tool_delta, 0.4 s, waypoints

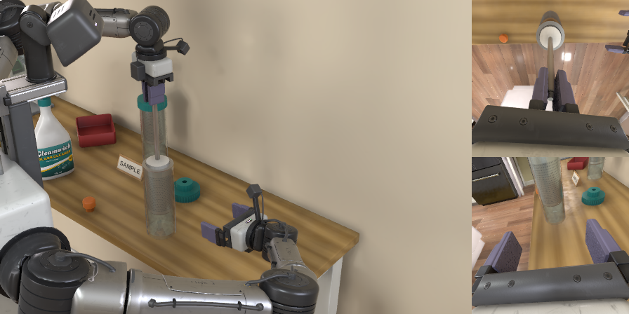R -23 920 1273, -73 14 67, 67 1 74, 94. L -184 673 1419, 0 100 0, 62 0 -78, 11. Base. Camera 1061, 1 51 86, 100 -1 0

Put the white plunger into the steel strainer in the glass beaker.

R500500500 L501499572500500500490
